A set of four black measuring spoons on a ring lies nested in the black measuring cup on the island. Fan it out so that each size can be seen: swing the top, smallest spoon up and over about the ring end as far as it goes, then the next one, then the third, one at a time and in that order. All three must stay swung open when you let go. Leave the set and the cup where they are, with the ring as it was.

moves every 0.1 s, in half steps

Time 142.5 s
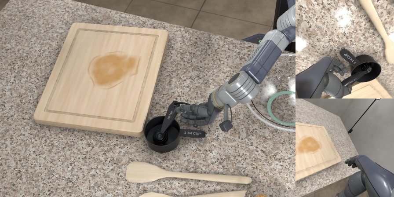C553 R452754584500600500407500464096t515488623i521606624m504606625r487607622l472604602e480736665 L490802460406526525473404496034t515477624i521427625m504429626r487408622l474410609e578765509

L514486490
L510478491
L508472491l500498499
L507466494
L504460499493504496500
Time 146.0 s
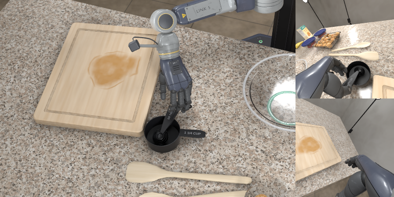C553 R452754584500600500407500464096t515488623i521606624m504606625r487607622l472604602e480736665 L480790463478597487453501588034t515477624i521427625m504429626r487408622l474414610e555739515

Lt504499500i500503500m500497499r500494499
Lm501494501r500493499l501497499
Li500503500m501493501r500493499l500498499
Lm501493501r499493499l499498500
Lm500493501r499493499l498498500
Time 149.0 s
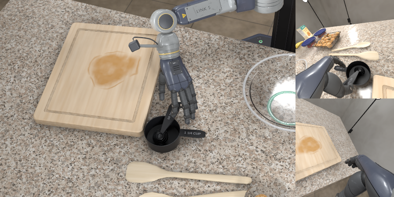C553 R452754584500600500407500464096t515488623i521606624m504606625r487607622l472604602e480736665 L480790463478597487453501588077t520476624i521407625m504361614r484366608l466385594e555739515

hold
Ll499498498
Ll499497497
L503500503498500499500
L502510506493500496500
L500522508486500496500
L498530507484500494500
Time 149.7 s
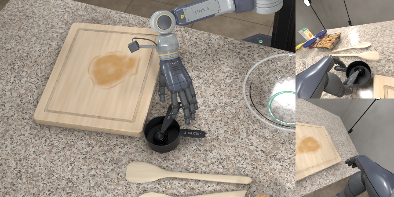C553 R452754584500600500407500464096t515488623i521606624m504606625r487607622l472604602e480736665 L480792463480596482453507588077t520476624i521407625m504361614r484366608l466383593e555740515

L500532506486500494500
L502532506
L501528504498500499500t500499500
L502520501e489508505
L504514501
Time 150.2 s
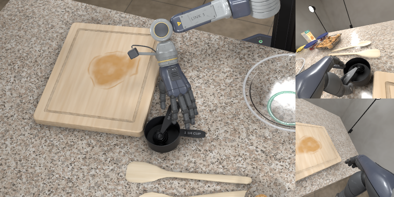C553 R452754584500600500407500464096t515488623i521606624m504606625r487607622l472604602e480736665 L480800463483596476454514588077t520476624i521407625m504361614r484366608l466383592e553744516

L508504500
L510500499
L512498499
L512498499
L512496499
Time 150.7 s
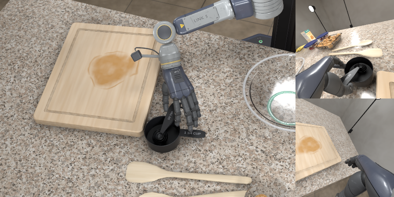C553 R452754584500600500407500464096t515488623i521606624m504606625r487607622l472604602e480736665 L482802462483596476454514588076t520475624i521407625m504361614r484366608l466383592e555745515

L513496501
L513498501
L512498499
L512498499
L510498499
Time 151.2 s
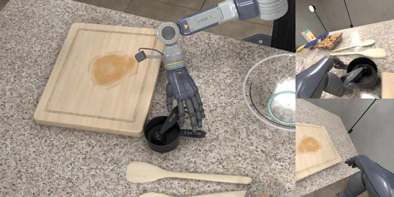C553 R452754584500600500407500464096t515488623i521606624m504606625r487607622l472604602e480736665 L485802461483596476454514588076t520475624i521407625m504361614r484366608l466383592e558744514

L510498499
L510496499
L508496500
L506498500
hold
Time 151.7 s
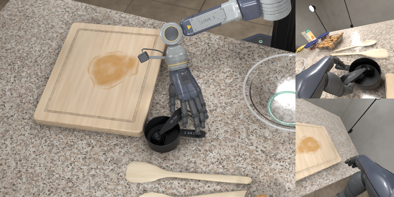C553 R452754584500600500407500464096t515488623i521606624m504606625r487607622l472604602e480736665 L487802460483596476454514588076t520475624i521407625m504361614r484366608l466383592e560744513

hold
hold
L505498503
L506498500
L510496497
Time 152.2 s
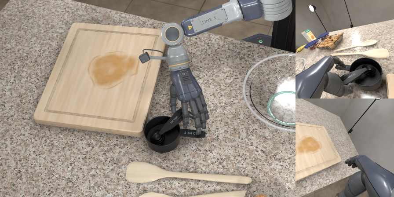C553 R452754584500600500407500464096t515488623i521606624m504606625r487607622l472604602e480736665 L488802460483596476454514588076t520475624i521407625m504361614r484366608l466383592e560744512

L510496497
L512498497
L511498495
L509498495
L508498498
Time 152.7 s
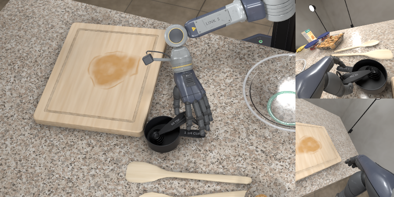C553 R452754584500600500407500464096t515488623i521606624m504606625r487607622l472604602e480736665 L490802458483596476454514588076t520475624i521407625m504361614r484366608l466382592e563744512

L506498498
L506496498
L503496503
L500494508
L496484509
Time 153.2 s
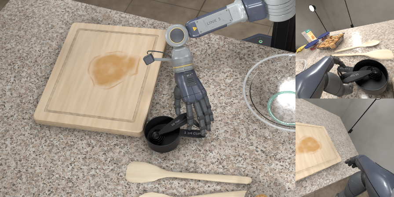C553 R452754584500600500407500464096t515488623i521606624m504606625r487607622l472604602e480736665 L491801458483596476454514588076t520475624i521407625m504361614r484366608l466382592e563744511

L493472506e485482506
L489464499e477482509
L486462494
L487472491
L493482490
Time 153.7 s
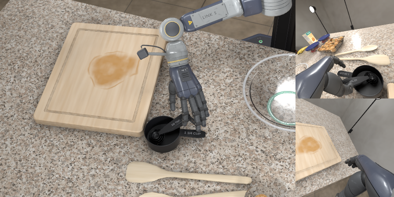C553 R452754584500600500407500464096t515488623i521606624m504606625r487607622l472604602e480736665 L488794457483596476454514588076t520475624i521407625m504361614r484366608l466382592e560740513

L496490495
hold
hold
hold
Lt500508500i500513500
Lt500500501i500518500
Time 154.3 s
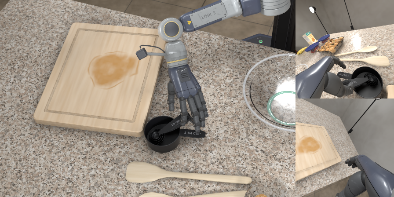C553 R452754584500600500407500464096t515488623i521606624m504606625r487607622l472604602e480736665 L487793456483596476454514588076t520479624i521414626m504361614r484366608l466382592e559740513

Lt500499500i500516500
Li500513500
hold
hold
hold
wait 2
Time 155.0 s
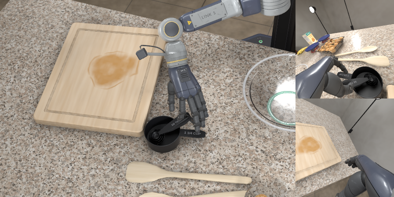C553 R452754584500600500407500464096t515488623i521606624m504606625r487607622l472604602e480736665 L487793455483596476454514588064t520476624i521431626m504361614r484366608l466382592e559740513

hold
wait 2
L494502500
L486510496502500499500
L481516493504500501500
L476520490504502501500
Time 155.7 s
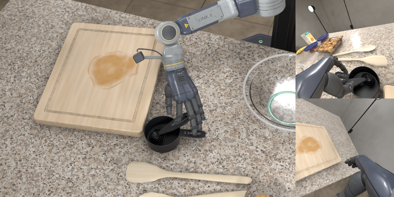C553 R452754584500600500407500464096t515488623i521606624m504606625r487607622l472604602e480736665 L484795454483596478454512588064t520476624i521431626m504361614r484366608l466382592e555742515

L474526489506502500500
L476530490508502500500
L483530492506502500500
L491526496504502501500
L496520499504502501500
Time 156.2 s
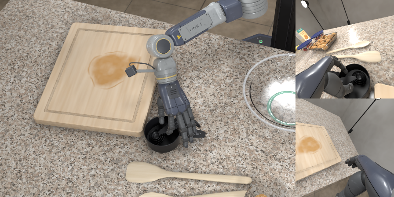C553 R452754584500600500407500464096t515488623i521606624m504606625r487607622l472604602e480736665 L478803451483597484455507589064t520476624i521431626m504361614r484366608l466382592e545749521

L501516502504500501500
L503508503
hold
hold
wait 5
L504496505t500493500i501503500
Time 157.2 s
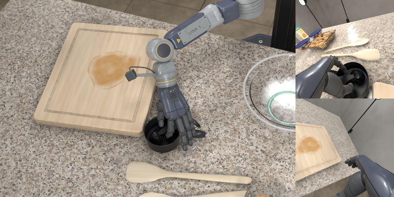C553 R452754584500600500407500464096t515488623i521606624m504606625r487607622l472604602e480736665 L478806451482597486456505589064t520476624i521431626m504361614r484366608l466382592e543751523

hold
L503496503t500493500i500503500
Lt500497500i500503500
Li500503500
Li500503500
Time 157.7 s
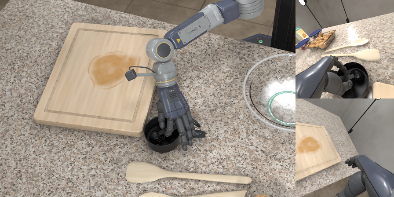C553 R452754584500600500407500464096t515488623i521606624m504606625r487607622l472604602e480736665 L478806451482597486456505589054t521468624i522436626m504361614r484366608l466382592e543750523

Li500503500
hold
Li499503500
Lt499499500
Li499503500
Lt499497500
Li500503500
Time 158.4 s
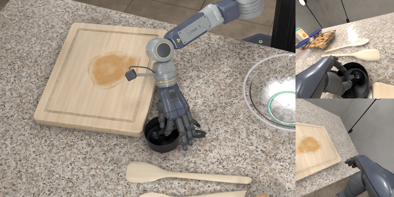C553 R452754584500600500407500464096t515488623i521606624m504606625r487607622l472604602e480736665 L478806451482597486456505589053t520468625i521439627m504361614r484366608l466382592e543750523

L501492504i500504499
L501486504t500498500
L499480502499502502500t501499500
L499476502499502504500
L498474501501502504500
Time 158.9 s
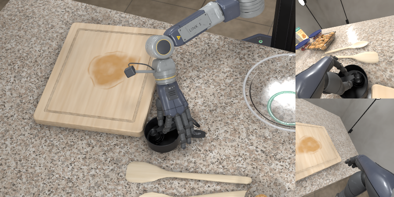C553 R452754584500600500407500464096t515488623i521606624m504606625r487607622l472604602e480736665 L477802450480597486456504590054t520469626i521440626m504361614r484366608l466382592e544749522

L499476502
L499478504500502500500
L501482504
L503490503
hold
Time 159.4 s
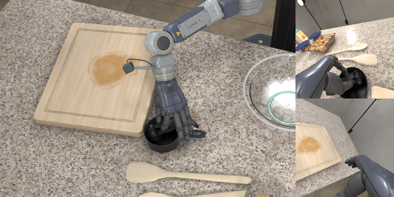C553 R452754584500600500407500464096t515488623i521606624m504606625r487607622l472604602e480736665 L476798450480597487457503590054t520469626i521440626m504361614r484366608l466382592e543747523

hold
hold
hold
L504498505
hold
L504498505
